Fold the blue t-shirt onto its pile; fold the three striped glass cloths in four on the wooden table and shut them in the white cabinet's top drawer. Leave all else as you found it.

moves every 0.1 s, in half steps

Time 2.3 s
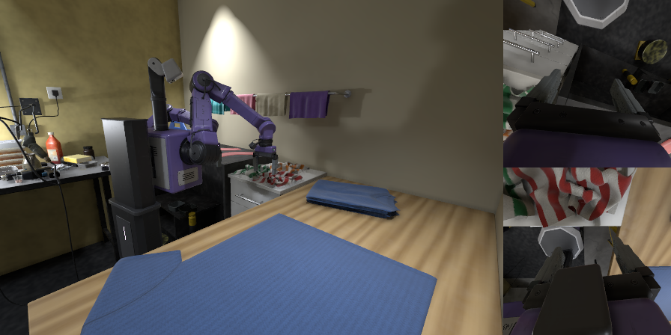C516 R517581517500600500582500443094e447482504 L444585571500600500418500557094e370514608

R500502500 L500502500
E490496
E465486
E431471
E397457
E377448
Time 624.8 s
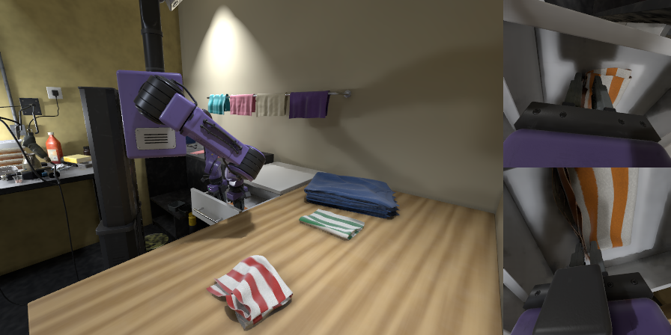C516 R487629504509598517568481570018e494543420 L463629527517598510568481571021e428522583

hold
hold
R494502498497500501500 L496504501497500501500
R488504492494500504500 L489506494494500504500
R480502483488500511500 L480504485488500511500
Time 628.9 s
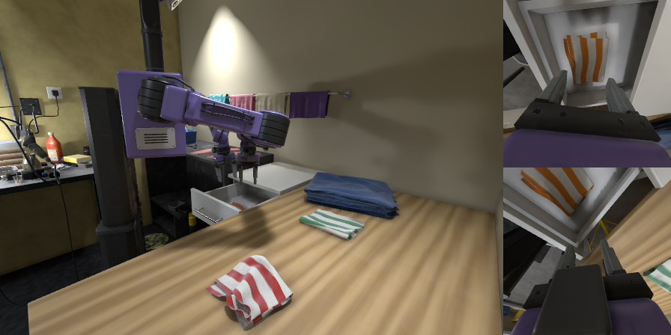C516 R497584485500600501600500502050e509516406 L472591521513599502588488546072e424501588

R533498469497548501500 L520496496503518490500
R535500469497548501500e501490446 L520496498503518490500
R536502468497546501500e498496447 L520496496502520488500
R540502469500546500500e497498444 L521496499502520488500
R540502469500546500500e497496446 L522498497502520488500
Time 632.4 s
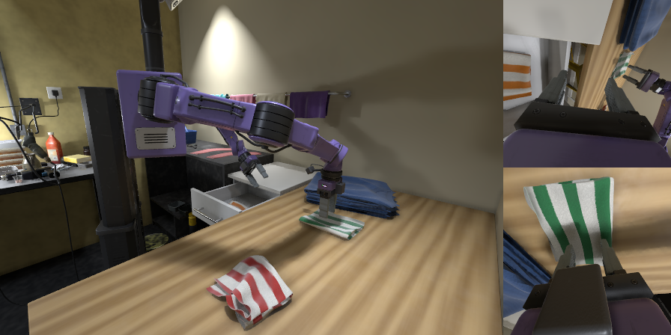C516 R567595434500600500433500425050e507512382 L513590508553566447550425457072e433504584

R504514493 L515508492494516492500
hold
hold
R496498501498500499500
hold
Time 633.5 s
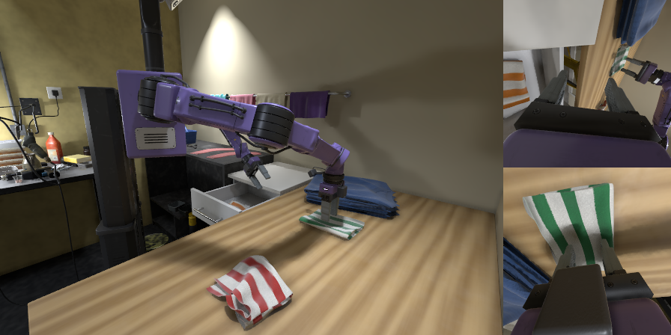C516 R569598432500600500430500428050e507512382 L516591506551562440542421455072e437503583

hold
hold
R496504501
R497508503
R499516504e499524515
R499522504
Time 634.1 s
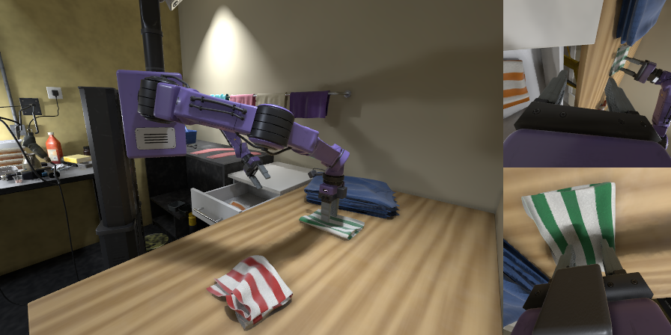C516 R569599433500600500431500428050e507513383 L516591506551562440542421455072e436503583

R497526503
R497526503
R497522501
R495516503
R496510501
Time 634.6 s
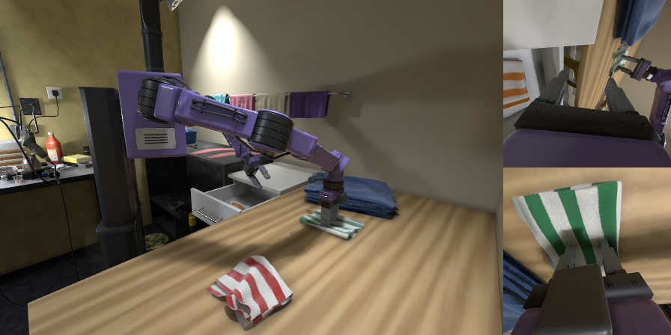C516 R570604433500600500431500428050e507516385 L516591506551562440542421455072e436503583

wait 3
R495500503
hold
hold
R491500503500496500500
R484500503500492500500
R475500506500484500500
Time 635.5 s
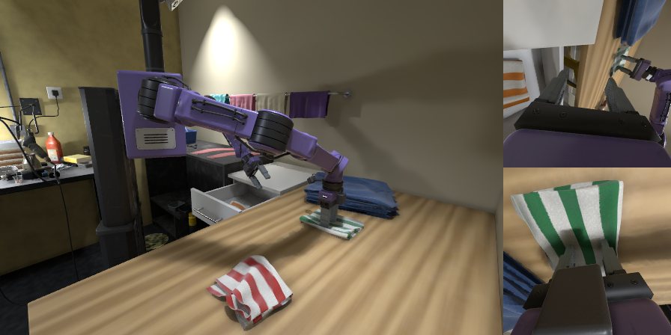C516 R569604433500600500431500427050e507516385 L516591506551562440542421455072e436503583

R468500508500478500500
R463502511500472500500
R461502510500470500500
R463502511500470500500e490512484
R462500513500472500500
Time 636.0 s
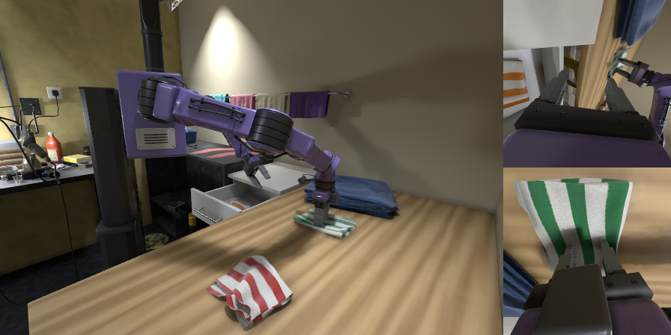C516 R562604435500600500447500415050e506515381 L516591506551562440542421455072e436503583

R467502512500472500500
R468500515500472500500
R470502513500470500500
R470500515500470500500
R470502515500472500500
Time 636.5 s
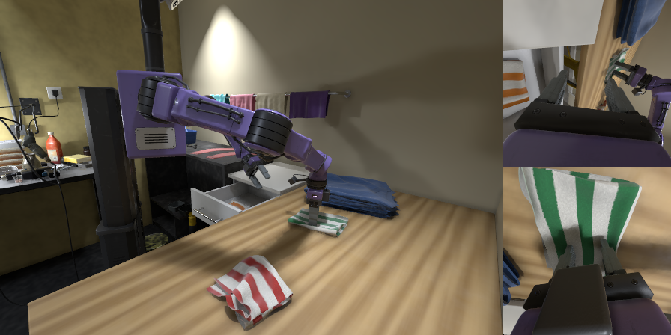C516 R557604437500600500464500407050e505516379 L516591506551562440542421455072e437503583

R470500515500472500500
R472502514500472500500
R474500515500470500500
R474502515500472500500e495514496
R475502517500472500500
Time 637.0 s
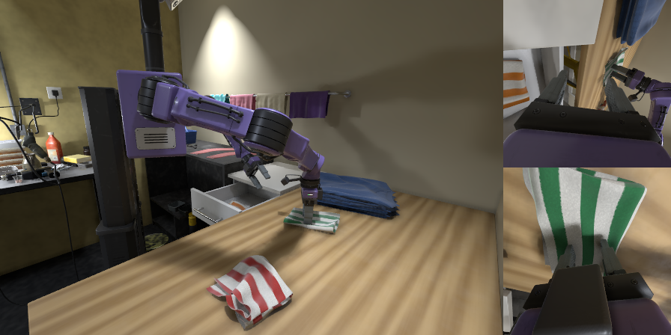C516 R551604440501600500487500401050e505515378 L516591506551562440542421455072e437503583

R479502514500476500500
R483500513500480500500
hold
hold
hold
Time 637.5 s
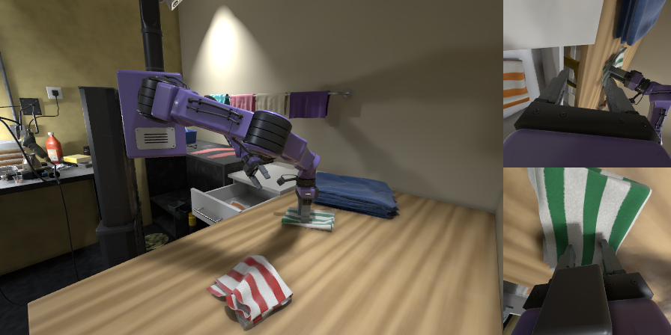C516 R549604442500600500500500400050e505516379 L516591506551562440542421455072e437503583

hold
R497502501500500500500
R495502503500498500500
R493502502496496499500
R491502503496492501500
R487502506496484501500
R482502509497478501500
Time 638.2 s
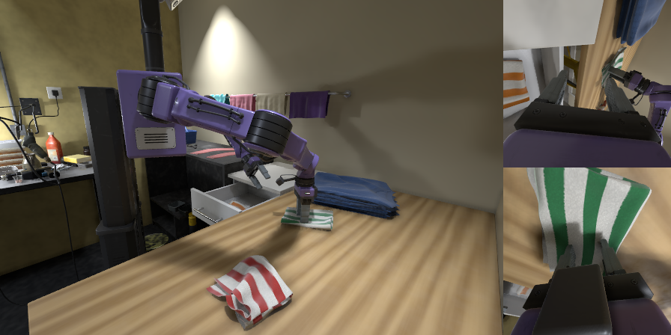C516 R548604443500600498505498400050e505516379 L516591506551562440542421455072e437503583

R478502510498474499500
R477502512500474500500
R475502511500474500500
R475502513500474500500
R475502513500474500500e496512494
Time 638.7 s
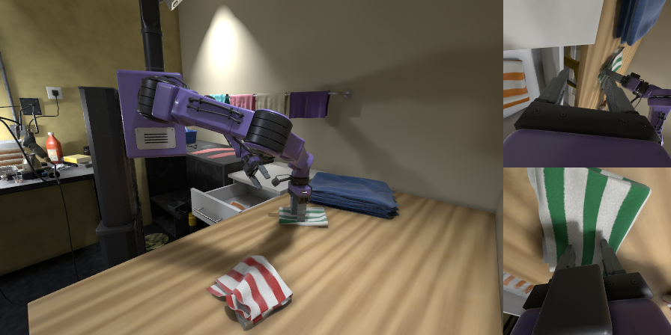C516 R544604445501600498522498402050e505516379 L516591506551562440542421455072e437503583

R474502515500474500500
R476502515498474499500
R476502515498474499500
R477502518498474499500
R479504518500474500500
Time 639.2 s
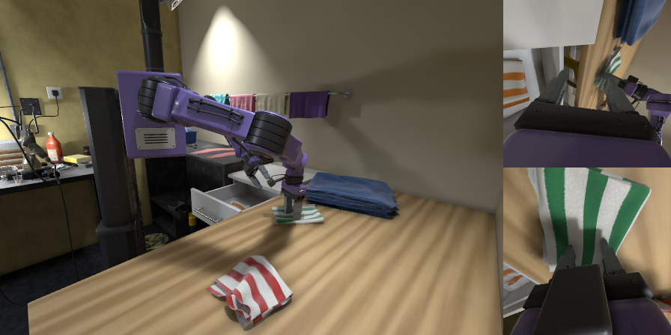C516 R539604448501600498542498409049e505517380 L516591506551562440542421455072e436503583

R479504518500474500500
R480502517500474500500
R480502515500474500500
R482502515500474500500e496512499
R482504517500474500500
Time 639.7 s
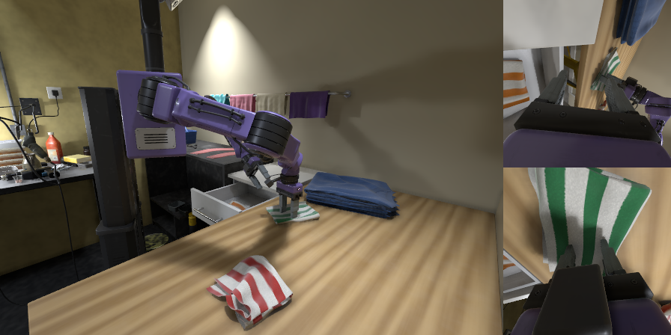C516 R536604451502600499557498418049e506517381 L516591506551562440542421455072e437503583

R482504517498474499500
R480502517498474499500
R480502517498474499500
R479504518500474500500
R481504519500474500500
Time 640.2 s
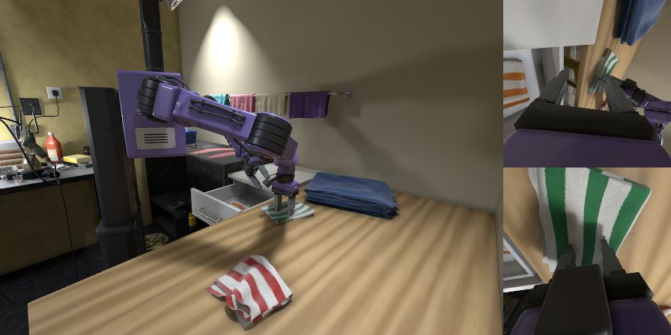C516 R533604454502600499571498430049e506518383 L516591506551562440542421455072e437503583

R479502518500474500500
R479502520500474500500e497512501
R478502522498474499500
R477504526498474499500
R478502529498474499500
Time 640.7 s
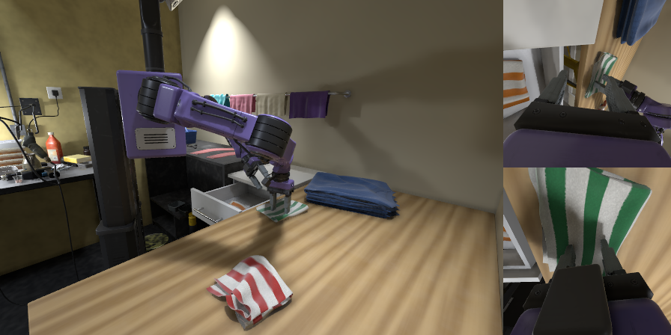C516 R529604458502600499584498446049e506519385 L516591506551562440542421455072e437503583

R478504529500476500500
R482504524500480500500
R486504518500486500500
hold
hold
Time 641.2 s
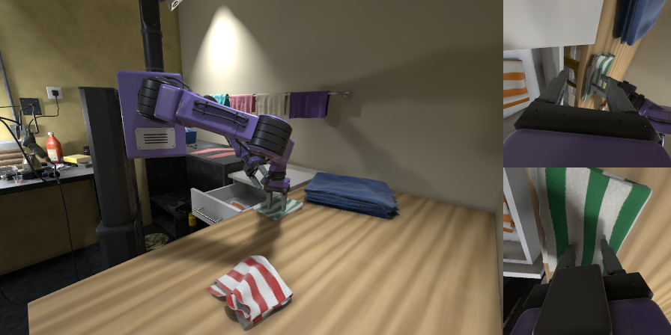C516 R526604462502600499590498456049e507519388 L516591506551562440542421455072e437503583

hold
R494502506
R488502511500498500500
R481504519500496500500
R475504524500494500500e497512503
R472504527501494498500
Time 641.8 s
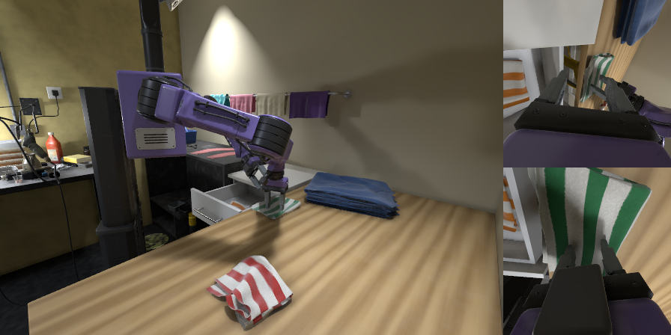C516 R524604464502600499591498458049e507519390 L516591506551562440542421455072e437503583

R472504527501492498500
R472504527501492498500
R472504527500492500500
R475504524
R479504518498496499500
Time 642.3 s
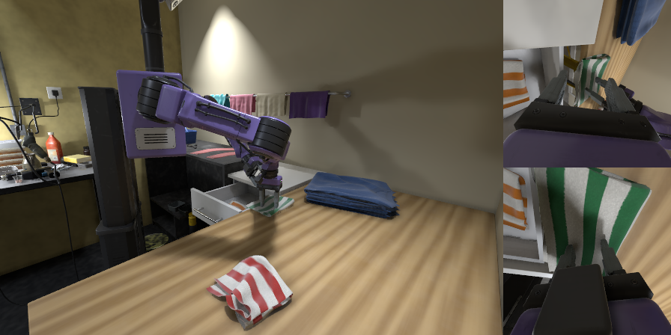C516 R519604469502600500593498463049e507520393 L516591506551562440542421455072e437503583

R486504512
hold
R497504503500500500500
hold
hold
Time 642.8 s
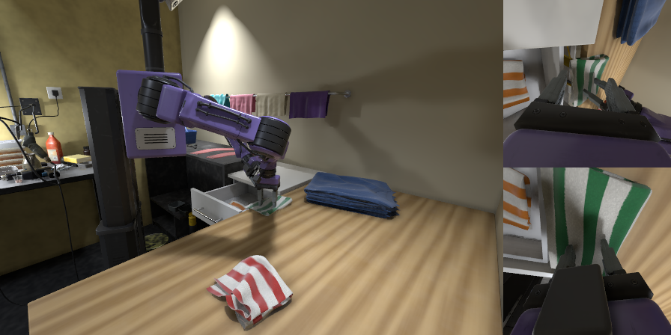C516 R517604471502600499593498464049e508520395 L516591506551562440542421455072e437503583

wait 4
L499510497
L501518492
L504530482
R500504500 L508536475
L514538471
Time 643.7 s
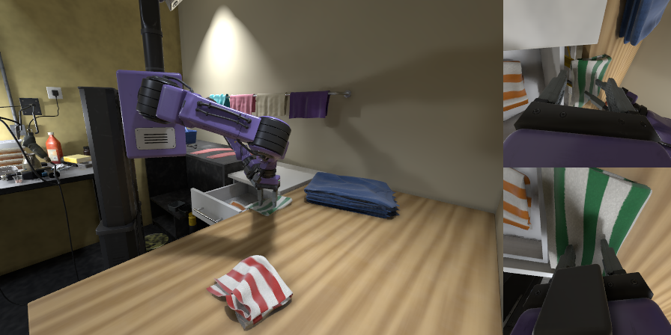C516 R517604471502600499593498464049e508520395 L517594504551562440542421455072e438507581

R501504498 L516538470
R503504499 L517532474
R503504497 L513524481
L508512490
L501506496
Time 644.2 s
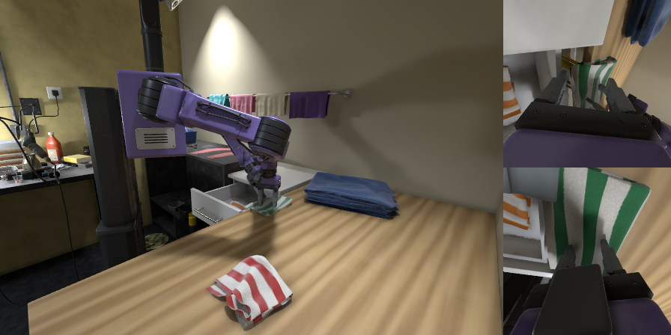C516 R518604470502600500593498464050e508520394 L521601498551562440542421455072e442514577

hold
hold
L500508500
L503512497
L506520494
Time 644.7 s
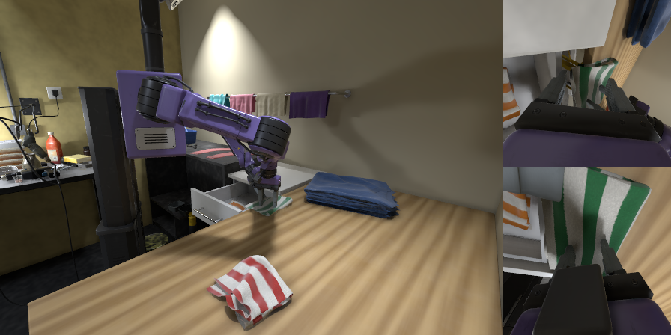C516 R518604470502600500593498464050e508520394 L521601498551562440542421455072e442515577

L510522489
L513524487
L514522482
L516518482
L518512478
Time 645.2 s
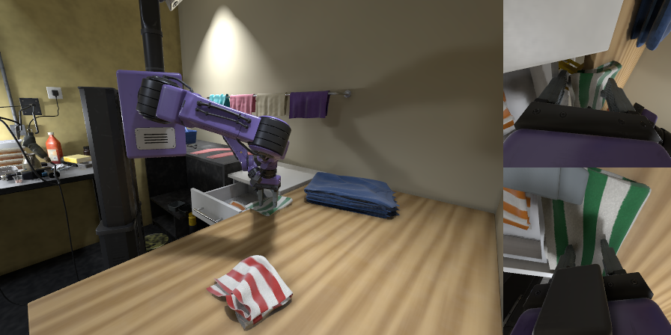C516 R518604470502600500593498464050e508520394 L525606494551562440542421455072e446518573

L519506479
L521498480
L518492483
L513486487
L504484493
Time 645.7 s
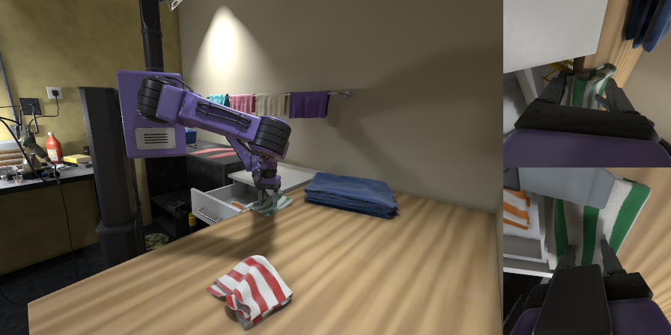C516 R518604470502600500593498464050e508520394 L529605491551562440542421455072e450518569

L499486497
L496490501
hold
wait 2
L496500501
L495496503
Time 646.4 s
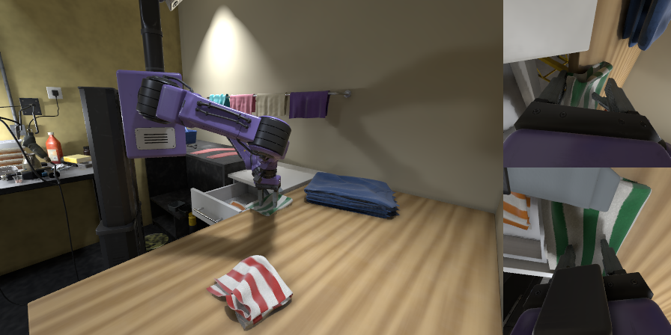C516 R518604470502600500593498464050e508520394 L529603490551562440542421455072e450517570

L494490504
L492486506
L492484506
L492484506
L492486504
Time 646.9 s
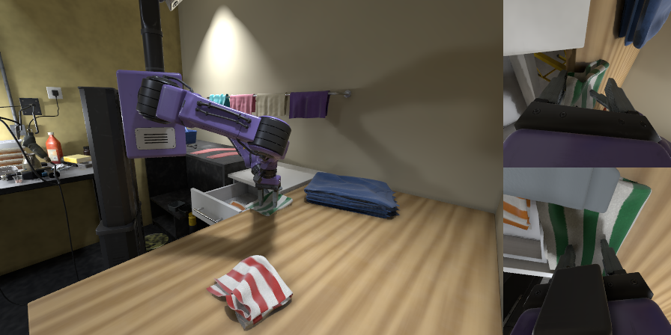C516 R518604470502600500593498464050e508520394 L528600491551562440542421455072e449514571

L495488503
hold
hold
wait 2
L496500501
L495496503
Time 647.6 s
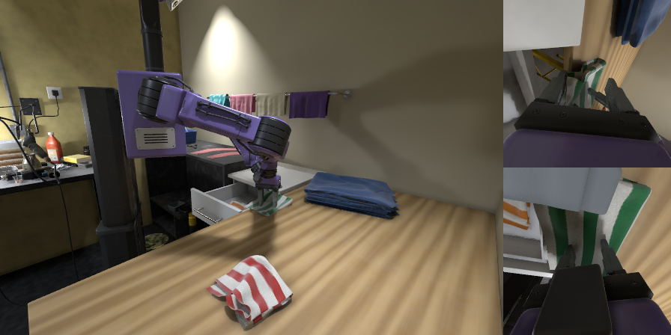C516 R518604470502600500593498464050e508520394 L528598491551562440542421455072e449513572

L495490503
L495484503
L497482501
L498482499
L499484497
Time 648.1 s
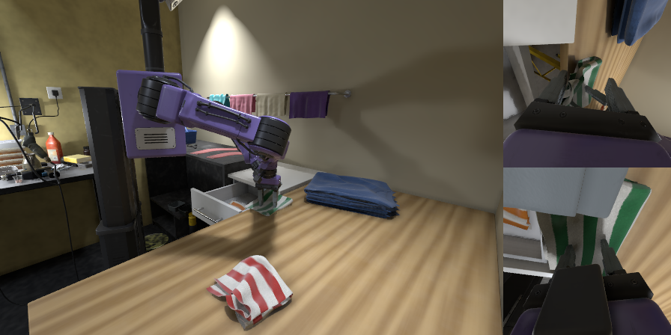C516 R518604470502600500593498464050e508520394 L528594491551562440542421455072e449510573

L501484496
L502484494
L504484495
L504486495
L501490496
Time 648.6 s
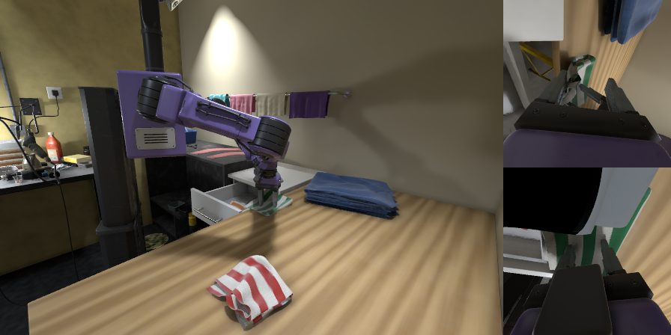C516 R518604470502600500593498464050e508520394 L529590490551562440542421455072e450506572

hold
hold
hold
hold
L486520510498500499460
L477534518498500499460
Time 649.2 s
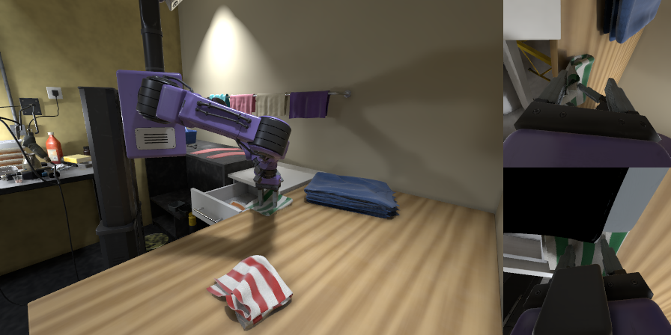C516 R518604470502600500593498464050e508520394 L529590490551561440542421455072e450506572

L472542522499500502460
L477534518500500500500
L484524511500500500460
L490516505500500500468
L493510502
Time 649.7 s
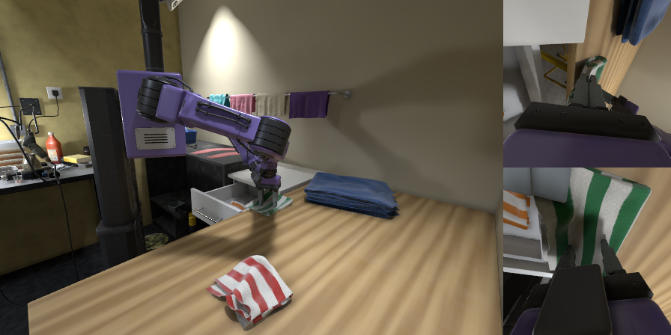C516 R518604470502600500593498464050e508520394 L525596493551561440542421456006e446512575

hold
hold
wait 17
R498486499e497500478 L496506505
R496470499500502500500 L496510507
R496454499 L497512510
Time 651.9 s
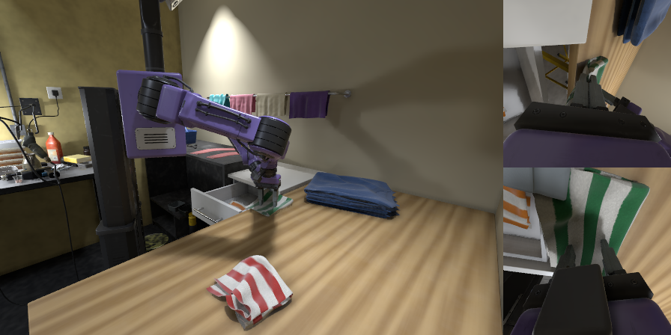C516 R518603470502600499593498464050e508520393 L525597494551562440542421455006e446512574

R496452501500504500500 L498512508
R496466501
hold
R497496501
hold
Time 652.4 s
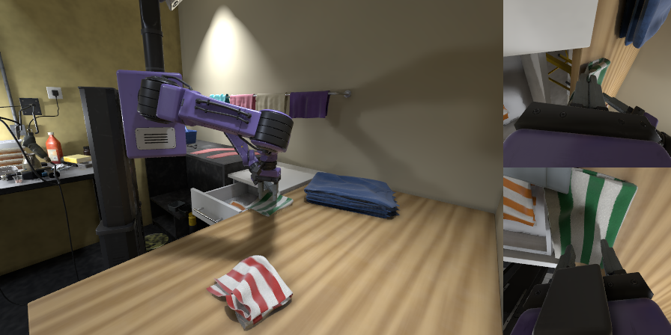C516 R518596470502600500593498462050e508516392 L525599495551562440542421455006e447512574

hold
hold
hold
R497502503
hold
hold
R497502501
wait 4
R495496503497504495522
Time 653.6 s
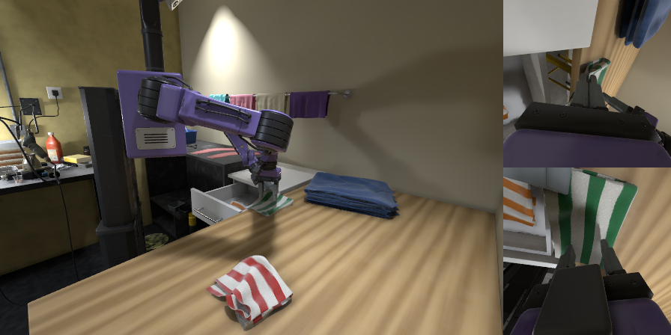C516 R518596470502600499593498462051e508516392 L525599495551562440543421455006e447512574

R491488503494508487500 L497504503
R484480505490512478500 L496506505
R479474508486516472500e506482515 L496508505
R472476508485518470500 L496508505
R470476509483520467500 L496506505
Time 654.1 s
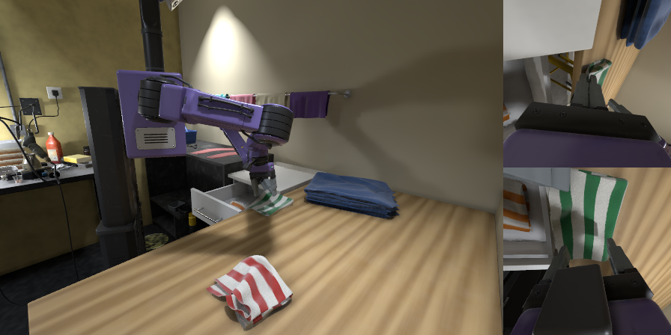C516 R515592470518598491586480454072e510513397 L525600495551561440542421455006e447513574

R470482509483520467500 L498506506
R469486511483520467500 L498506506
R468490513483520467500 L496508505
R466494514483520467500e495484568
R466498514481518468500e489492572 L495506503
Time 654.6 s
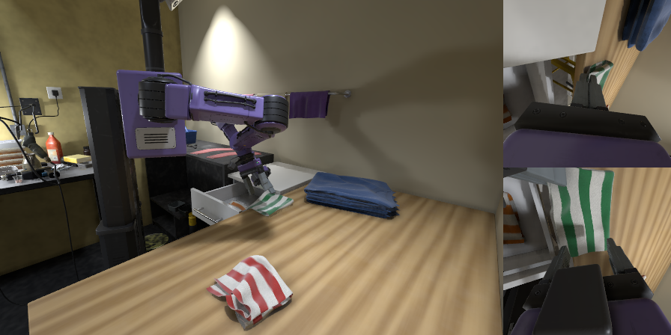C516 R508589472538589475571455446072e510507414 L526601496551562440543421455006e447513574

R465504516476516469500 L497504503
R463510517474514470500 L497506503
R462512521474512470500
R459516522475512469500 L494506504
R459518522475510469500e447512590
